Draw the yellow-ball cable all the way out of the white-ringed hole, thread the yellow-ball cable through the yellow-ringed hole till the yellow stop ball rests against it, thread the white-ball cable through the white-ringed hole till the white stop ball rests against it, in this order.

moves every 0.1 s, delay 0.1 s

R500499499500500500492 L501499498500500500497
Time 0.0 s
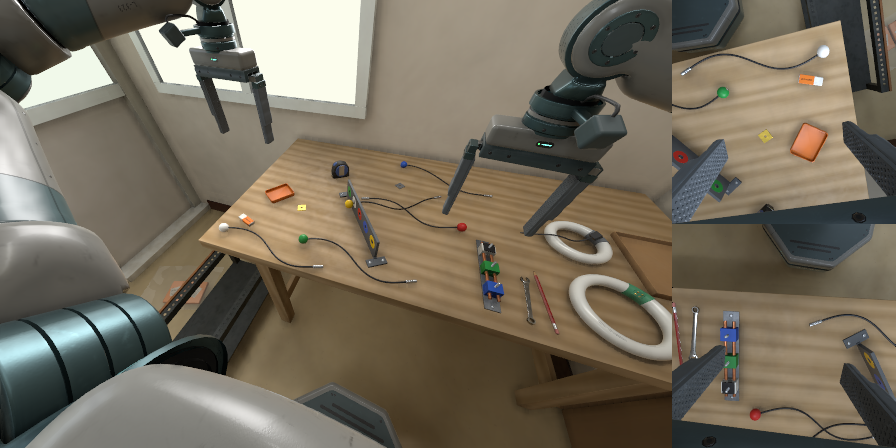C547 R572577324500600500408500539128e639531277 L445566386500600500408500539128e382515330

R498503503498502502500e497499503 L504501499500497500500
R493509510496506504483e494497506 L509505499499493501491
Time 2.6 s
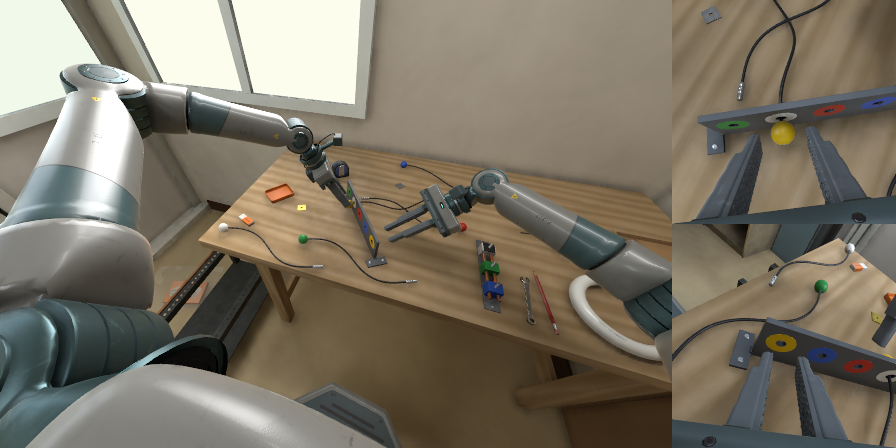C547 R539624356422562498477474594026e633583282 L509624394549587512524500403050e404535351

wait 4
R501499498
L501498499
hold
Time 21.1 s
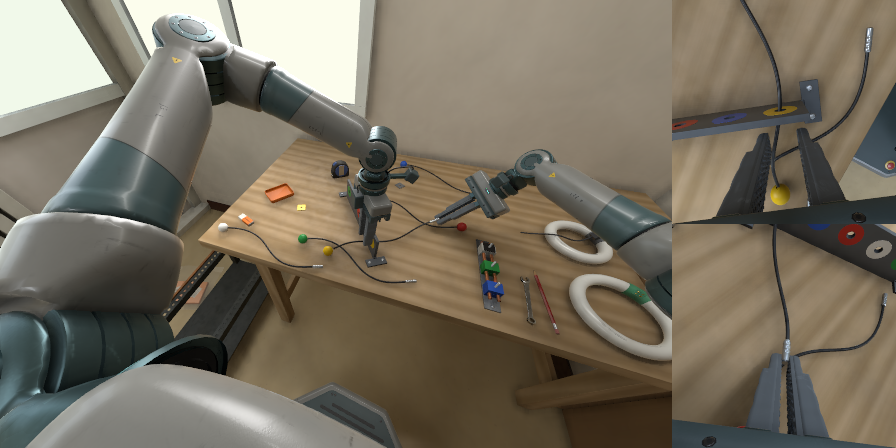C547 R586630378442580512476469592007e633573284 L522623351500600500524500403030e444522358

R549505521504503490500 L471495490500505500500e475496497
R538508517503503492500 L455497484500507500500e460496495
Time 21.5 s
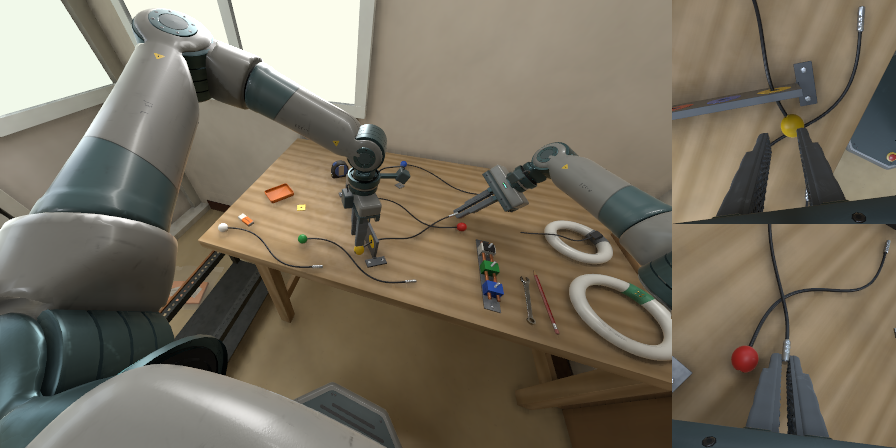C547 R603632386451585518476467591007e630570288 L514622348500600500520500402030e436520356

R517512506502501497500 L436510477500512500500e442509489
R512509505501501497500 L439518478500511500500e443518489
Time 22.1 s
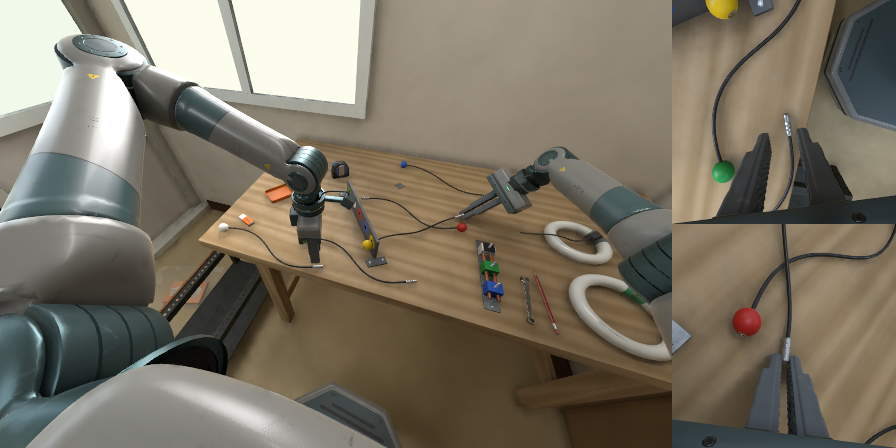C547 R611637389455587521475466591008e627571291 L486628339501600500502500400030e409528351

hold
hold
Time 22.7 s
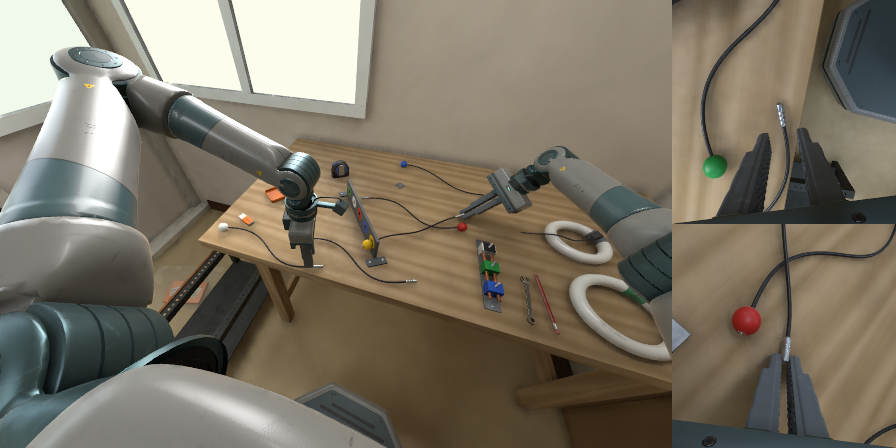C547 R611637389456587521475466591008e627571291 L483630338500600500500500400030e406530351

L500520498
L501525498500499500500
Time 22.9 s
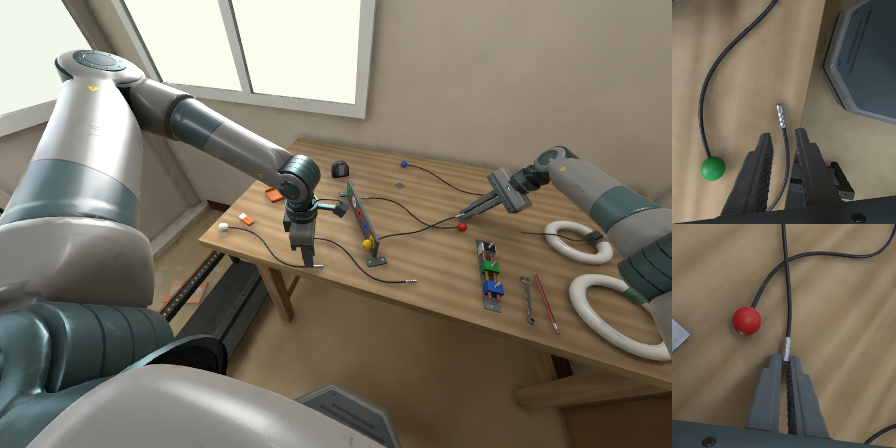C547 R611637389456587521475466591008e627571291 L483632338500600500501500400026e406531351

L501523499
L501516499
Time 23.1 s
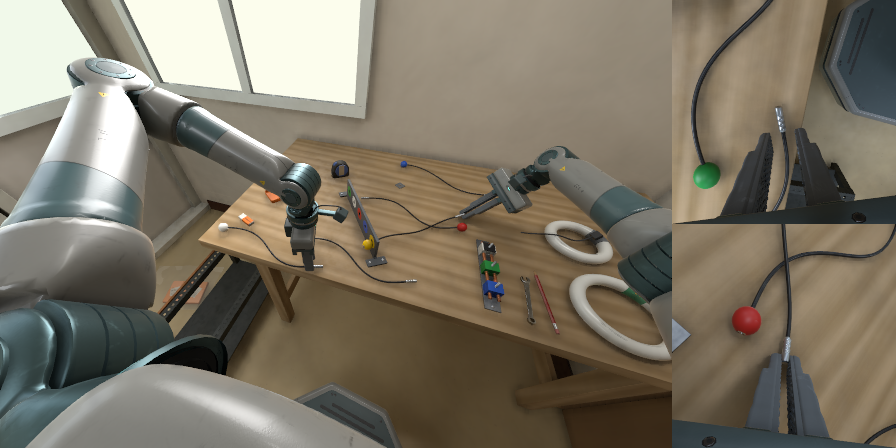C547 R611637389456587521475466591008e627571291 L483636337500600500501500400026e407534352

R500499498 L500508499
R500499498500500500514 L500503499500500500474
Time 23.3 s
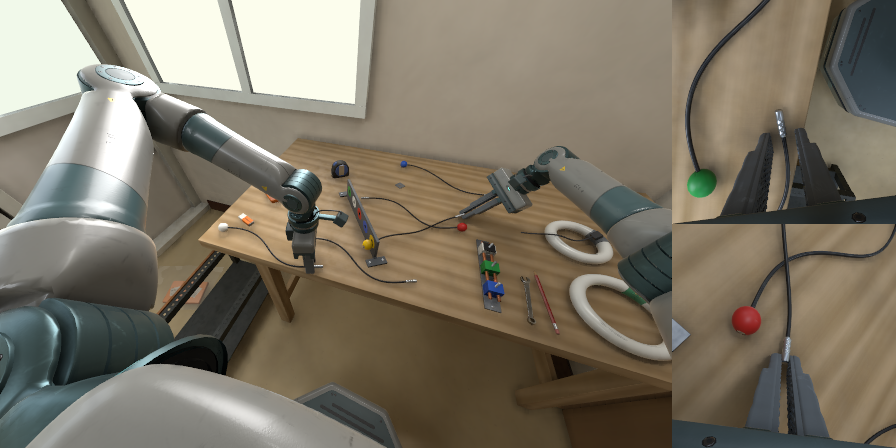C547 R611637389456587521475466591008e627571291 L483639337500600500501500400026e408536353

hold
hold
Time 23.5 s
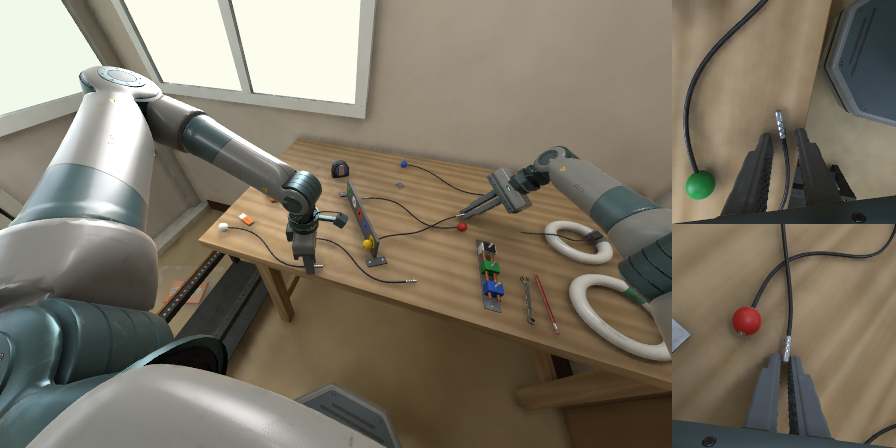C547 R611637389456587521475466591022e627571291 L483640337500600500501500400012e408537353

hold
R500498498 L500498499
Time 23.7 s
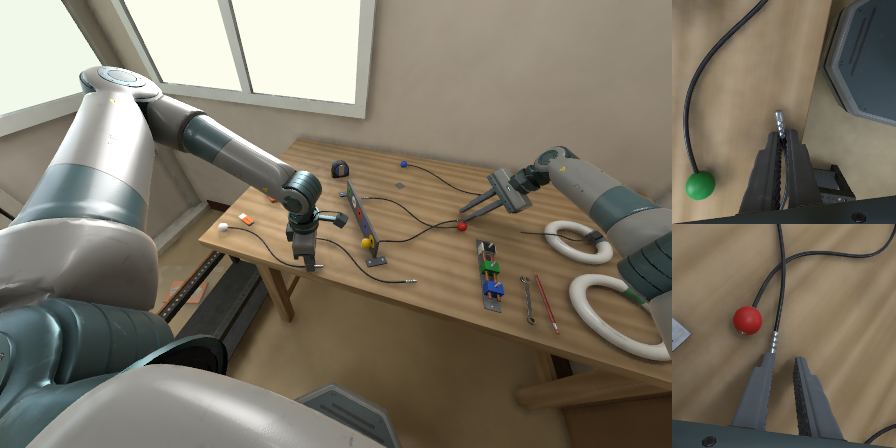C547 R611637389455587520475466591022e626571291 L483640337500600500501500400008e408537353

R501492498 L500493499
R502485497 L502485499500499500500e501489499
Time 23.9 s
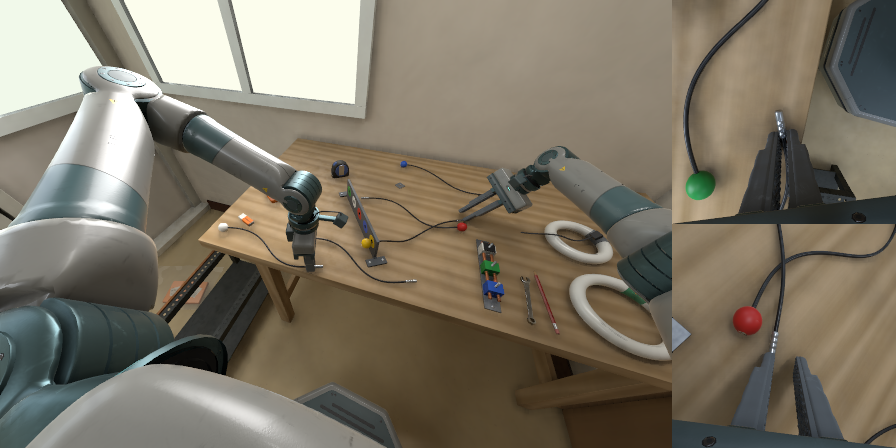C547 R611637389456587520475466591022e626571291 L483640337500600500501500400008e408537353

R497475497501500501500 L509473503500497500500e506481499
R489469497502499503500 L519464508500494500500e513474500
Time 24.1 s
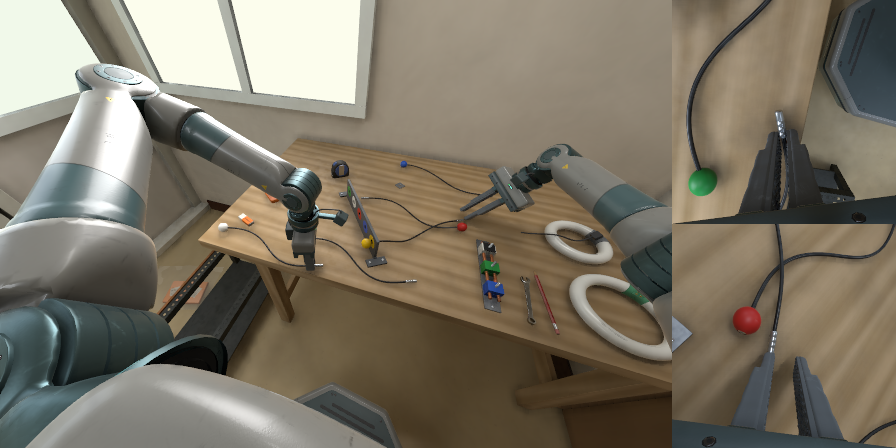C547 R611634389456587520475466591022e627570291 L484637337500600499502499400008e408536353

R473469499503498506500 L532461516500489500500
R457474502504497509500 L543463524500483500500
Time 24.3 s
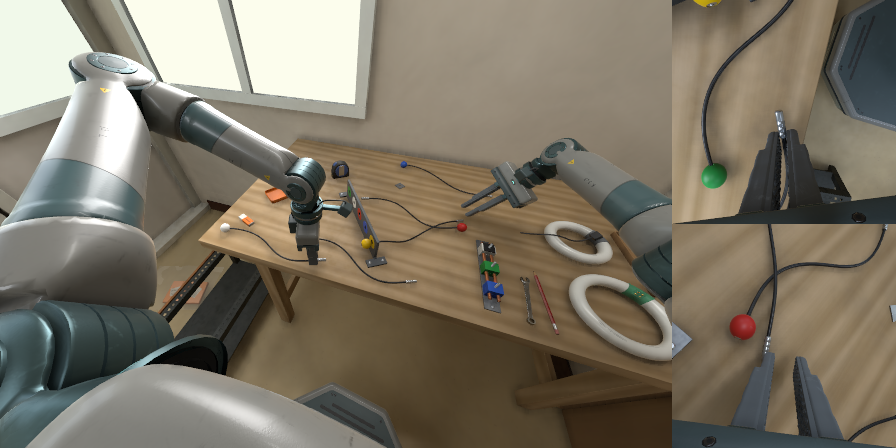C547 R609629389454586521476465590022e629568290 L487631339500600500506500400008e409532353

R443479505505497511500 L551470534500478500500
R436483506505496512503 L552479541501475500500
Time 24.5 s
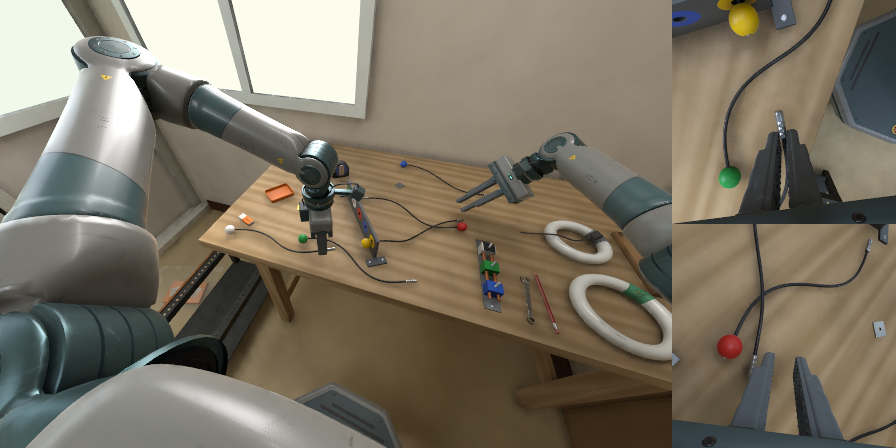C547 R602625390449583522476461589022e630567289 L494625344500600499516499401008e414527354

R432487507505496512500 L545488549501474500500e541494509
R431491508505495512500 L535496554501475500500e533500508
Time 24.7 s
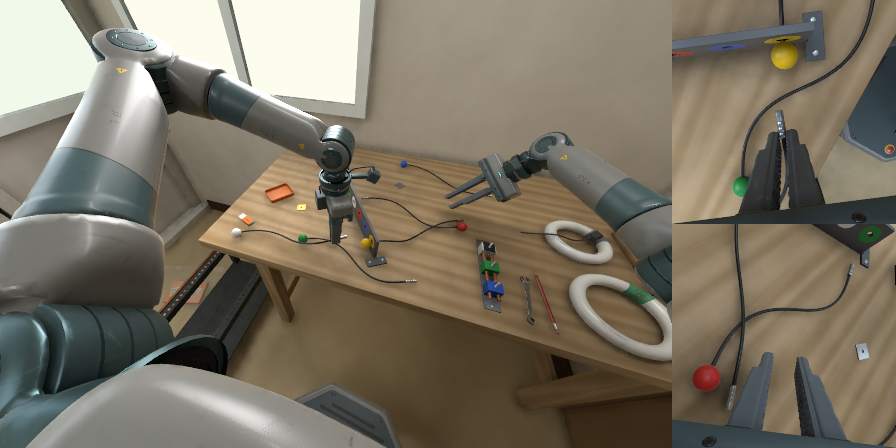C547 R591622391444579523477457587025e629569289 L503622351499600499530499405008e422525355

R431497509506495512500 L519504561501478499500e522509507
R430503510506495512500 L506511564501482499500e511514506
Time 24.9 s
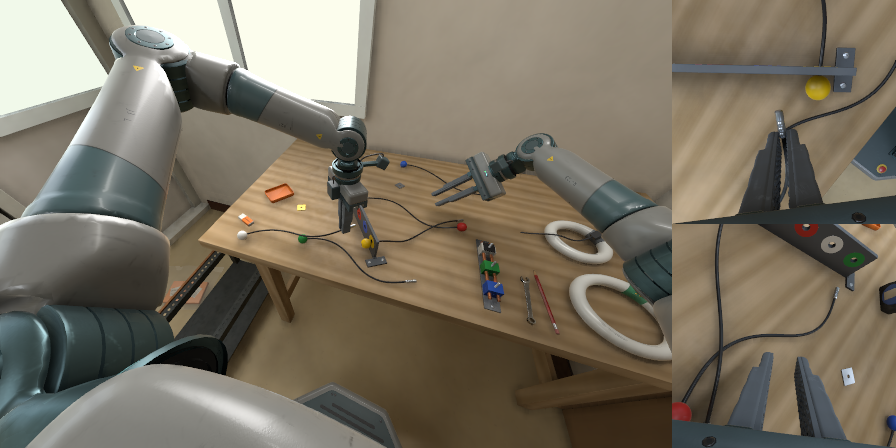C547 R582621392439576524477455586025e627571290 L507621358499600499540499409008e428525357

R431506510506495512500 L497514563501493499500
R430507511506494512500 L494514557501504500500
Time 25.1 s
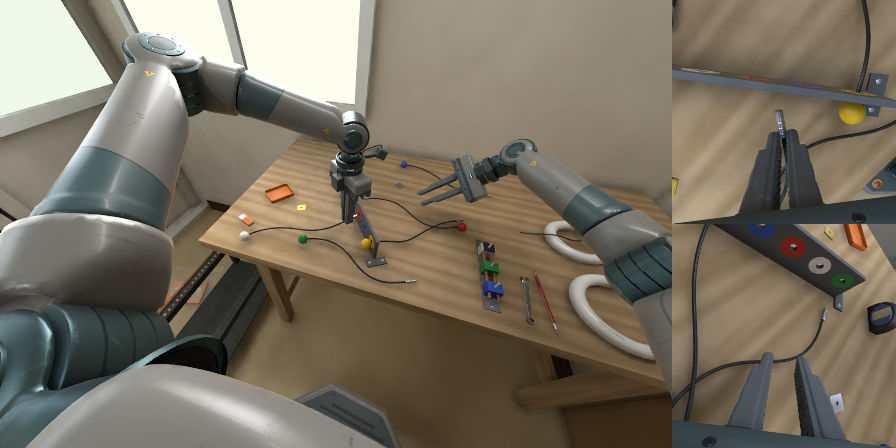C547 R568622394432569524478449583025e624575292 L509623371500600498552499415008e430527358

R431506511506494512500 L493512551502516500500
R432507510506494511500 L493511544502523500500
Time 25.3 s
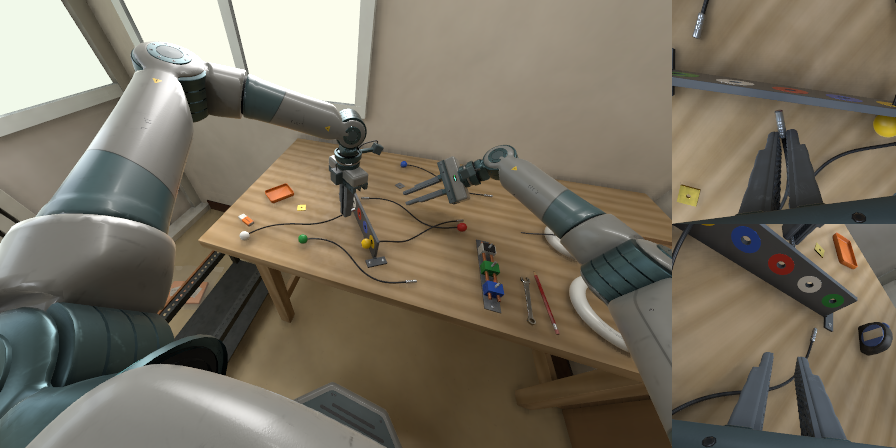C547 R557624396427564524479445581025e620579294 L508626380500600498550499413008e431530358

R434507509506494511500 L493508536502524500500
R437506509505495510500 L495506526501519500500
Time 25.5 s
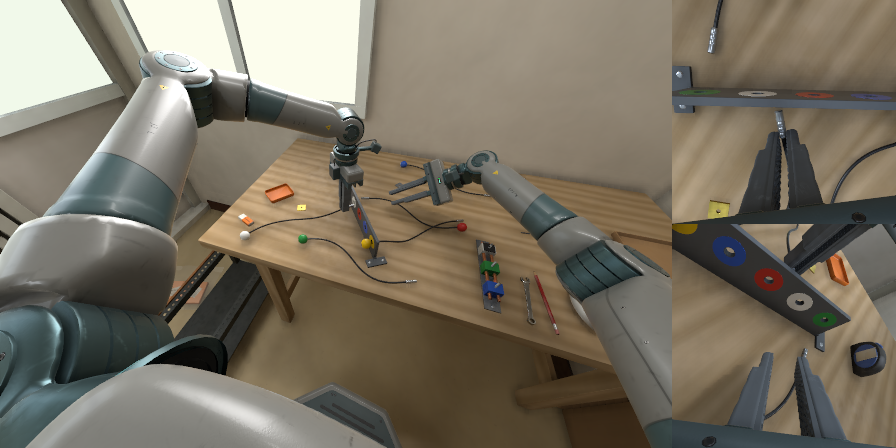C547 R545625397422558523480441578025e614583297 L507628388500600499537499407008e432533359

R450505507504496508500 L497502515501512500500
R464502505503497506500 L499501506
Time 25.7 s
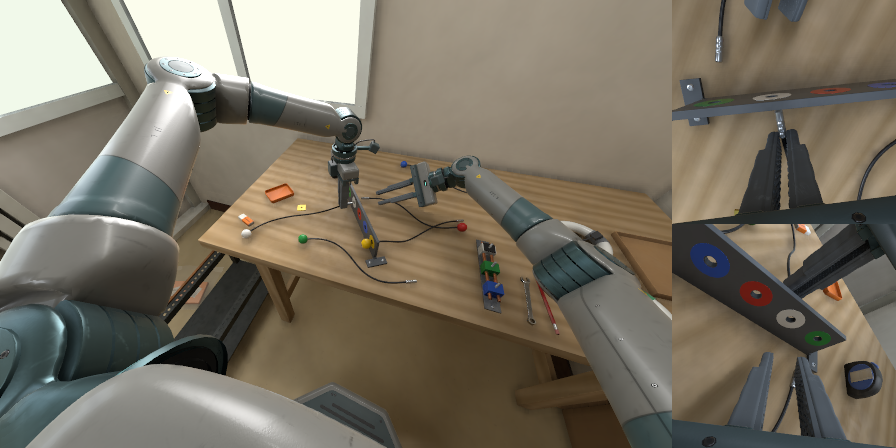C547 R535626399418553522481438576025e607587299 L506629392500600499527499404008e432535359

R481501501
hold
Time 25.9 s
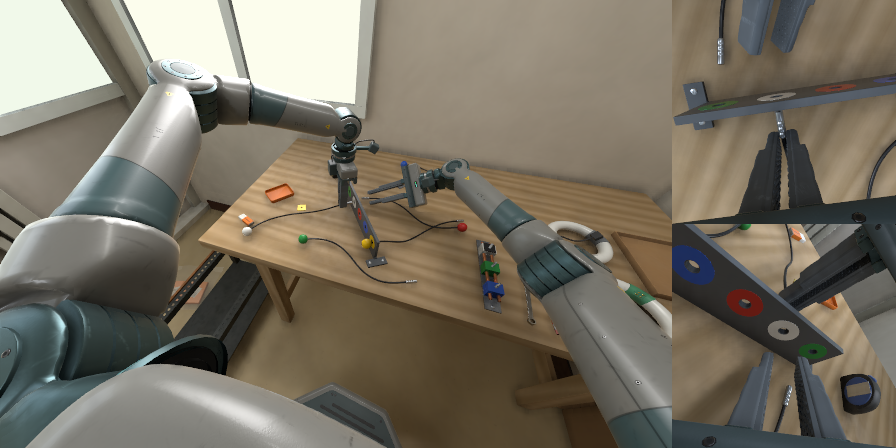C547 R529627400416550521481436575025e602588301 L506629393500600500524500403008e432535359

R498499499
hold
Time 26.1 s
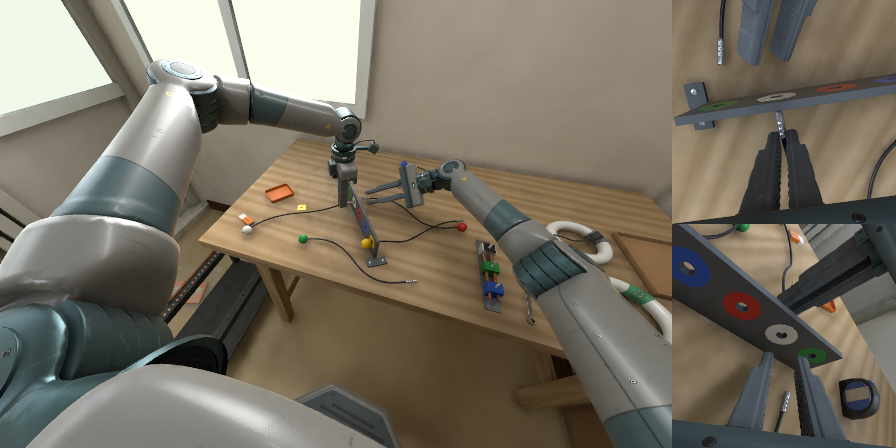C547 R528627400416549521481436575025e600589302 L506629393500600500524500403008e432535360

hold
hold
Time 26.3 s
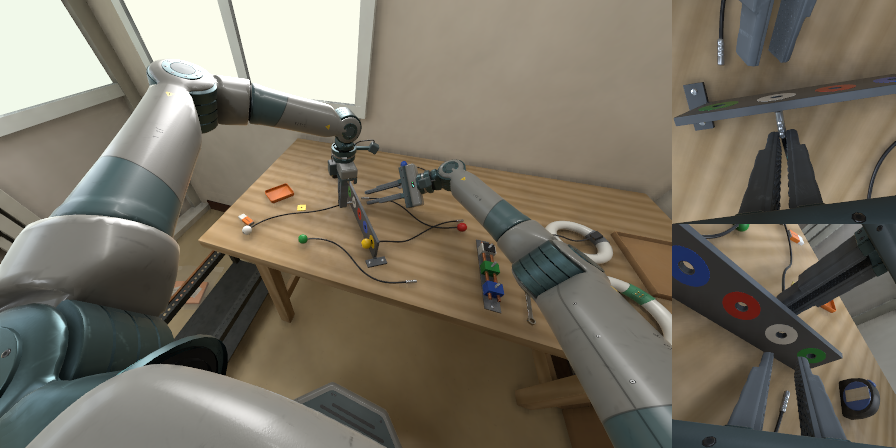C547 R528627400416549521481436575025e600589302 L506629393500600500524500403008e432535360

R496501497 L502499499
R491504496 L504499500
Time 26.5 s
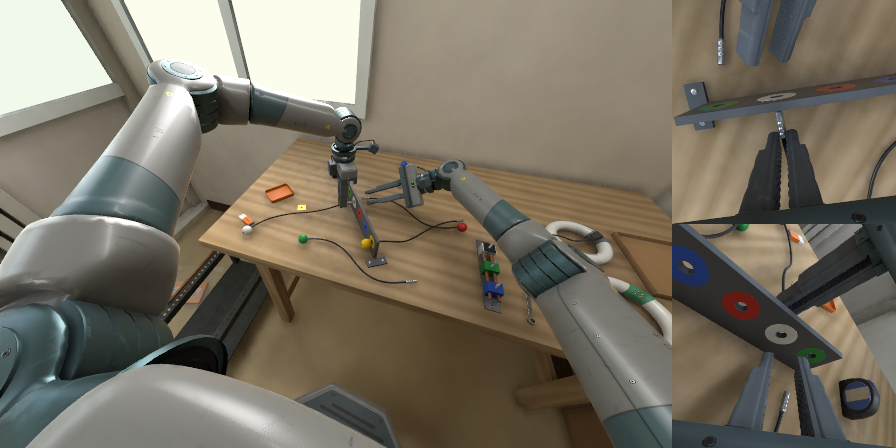C547 R528627400416549521481436575025e600589302 L506629393500600500524500403008e432536360

R484507494 L507499500
R481507494 L510498501
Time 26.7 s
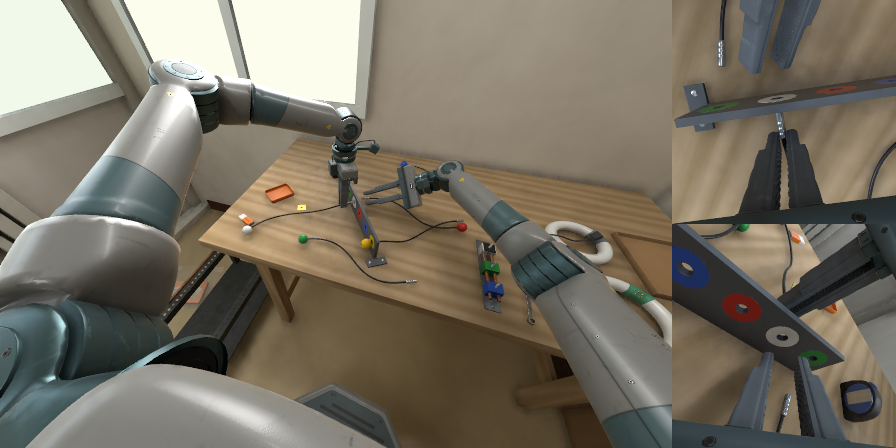C547 R526628400416549521481436574025e600590302 L507629394500600500524500403008e433536360

R483504494 L513498501
R488501495 L515498502
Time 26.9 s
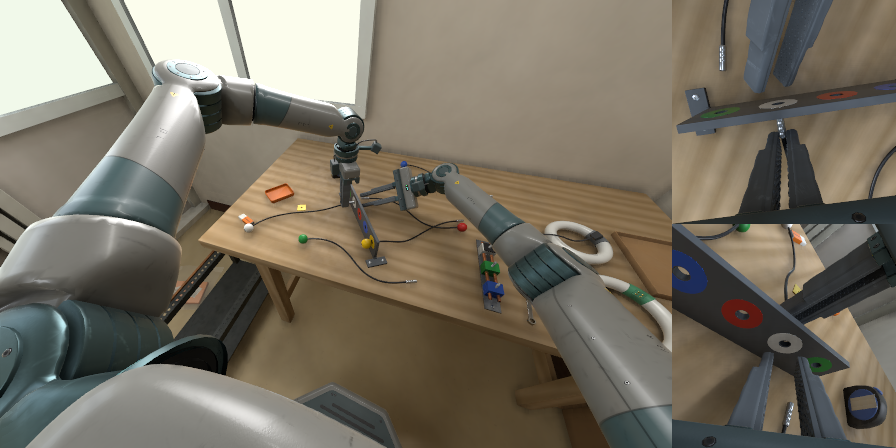C547 R523630399416549521481436575025e599591301 L508629394500600500524500403008e434536360

R494499497 L514499502
L511499501
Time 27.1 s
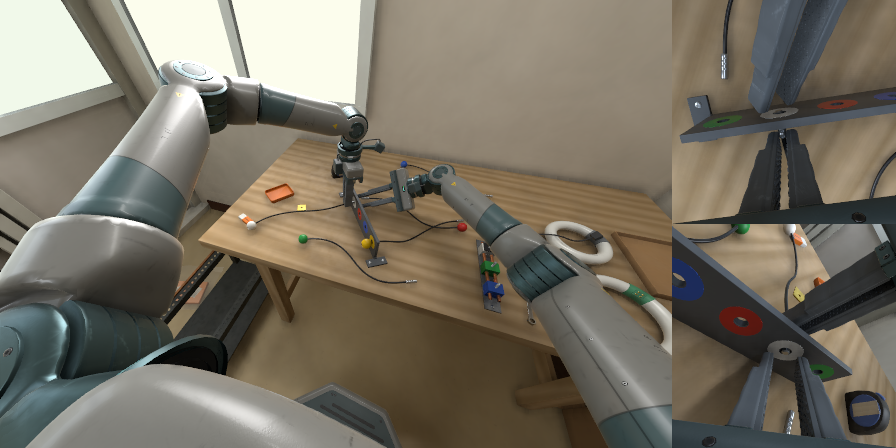C547 R521630399416549521481436575025e599592301 L511629395500600500524500403008e437536360

hold
L503499499
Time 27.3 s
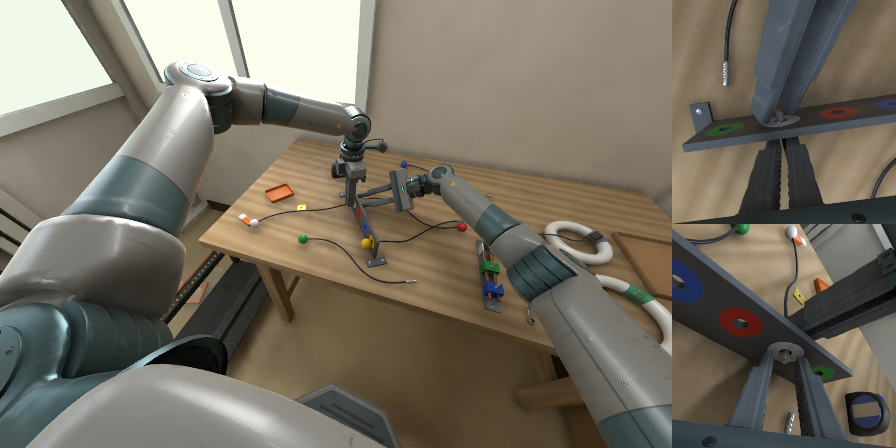C547 R520630398416549521481436575025e599592301 L513629395500600500524500403008e438536361

hold
hold
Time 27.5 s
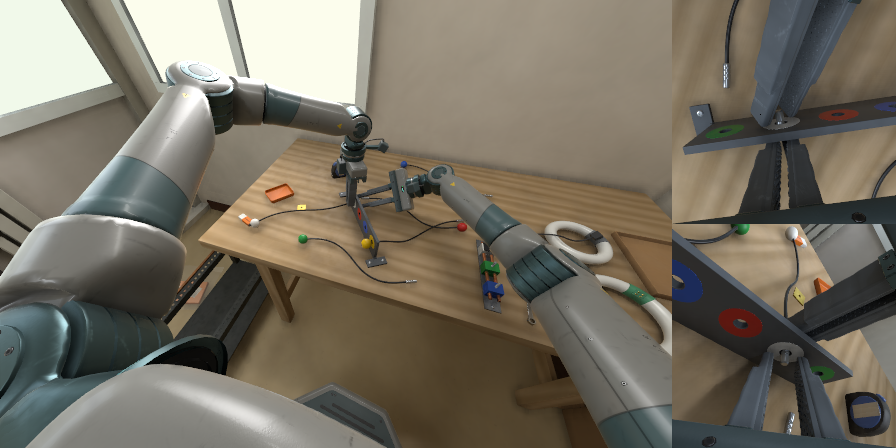C547 R520630398416549521481436575025e599592301 L513629395500600500524500403008e439536361

hold
hold
R501498498
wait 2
R501499498501500500475
hold
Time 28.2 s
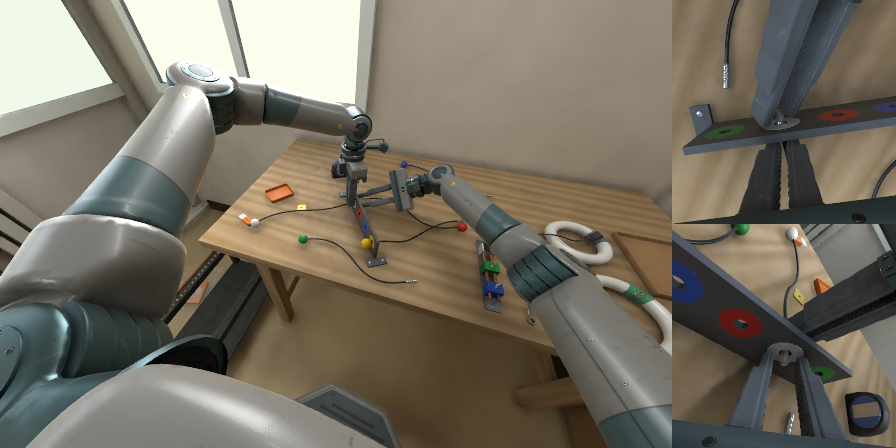C547 R520630398416549521481436575025e599592301 L513629395500600500524500403008e439536361

R500499498
R500498498500500500500
